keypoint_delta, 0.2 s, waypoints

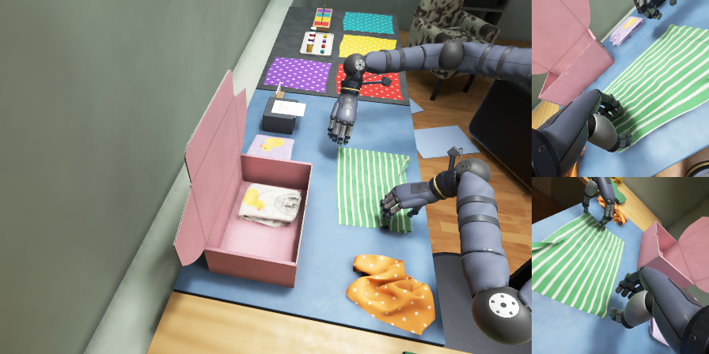R 256 714 840, 0 100 0, -28 0 -96, 29, tips 15 24 124, 21 69 125, 4 69 125, -12 69 121, -28 71 109. L 371 748 558, 2 100 0, 96 -2 -27, 45, tips 15 -20 125, 21 -81 126, 4 -79 126, -12 -78 121, -27 -83 109. Base. Camera 1588, 0 73 68, 100 1 0

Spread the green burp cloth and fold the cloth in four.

R500500500501500505499500496t500500500i500501500m500500500r500500500l500500500 L500495502484500504514499496t500495500i500512500m500509500r500508500l500512500 B500500500
